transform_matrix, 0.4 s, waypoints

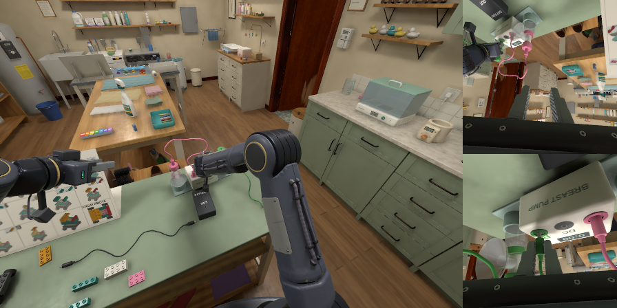R 674 -128 106, 70 -20 -69, 27 96 -1, 12. L 516 193 351, 71 -42 -56, 51 86 0, 31. Base. Camera 54 -26 692, 73 -24 -64, -32 -95 0
right matrix: -0.667 0.266 0.696 0.674 0.179 0.964 -0.197 -0.128 -0.723 -0.007 -0.691 0.106; gripper: 0.012
left matrix: -0.480 0.512 0.713 0.516 0.285 0.859 -0.425 0.193 -0.830 0.000 -0.558 0.351; gripper: 0.031
base: 0.000 0.000 0.000

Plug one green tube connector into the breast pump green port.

right matrix: -0.668 0.266 0.695 0.673 0.178 0.964 -0.197 -0.128 -0.723 -0.008 -0.691 0.096; gripper: 0.000
left matrix: -0.480 0.512 0.713 0.516 0.286 0.859 -0.424 0.193 -0.829 0.000 -0.559 0.351
